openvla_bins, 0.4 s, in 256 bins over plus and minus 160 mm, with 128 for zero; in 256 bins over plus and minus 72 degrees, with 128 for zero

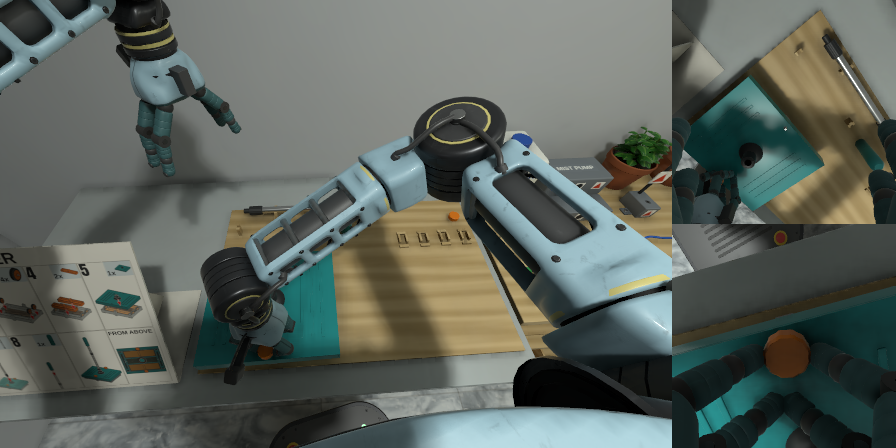R -120 208 510, 0 62 79, -98 -15 12, 24, tips 18 -18 130, 19 22 130, -19 6 131, -19 -7 131. L -227 -134 456, 0 61 79, 57 -65 50, 112, tips 19 66 131, 19 -66 131, -19 -66 131, -19 66 131. Base. Camera 619, 0 -61 -79

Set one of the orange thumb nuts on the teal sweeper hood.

131 115 115 128 135 137 127 128 117 129 128 139 128 128 148 128 128 109 128 128 128 128 128 128 128 255 128 128 128 128 128 128 128 128 128 128 128 128 128 128 128
